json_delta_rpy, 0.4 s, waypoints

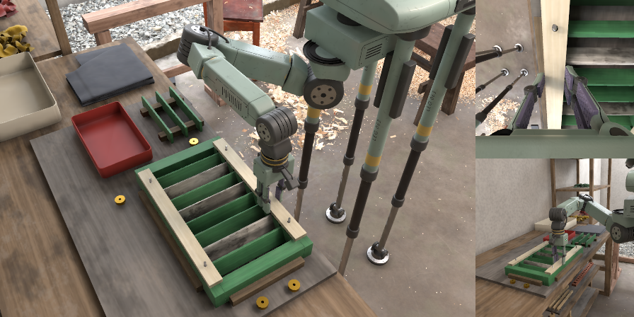R 522 167 87, 0 0 -100, 100 -3 0, 34. Base. Camera 1007 747 981, -39 -59 -71, -83 56 0

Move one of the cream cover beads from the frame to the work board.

{"arm": {"position": {"x": 0.1, "y": 0.0, "z": 2.6}, "rotation": {"roll": 0.1, "pitch": -0.1, "yaw": 0.0}, "grip": 0.00}}
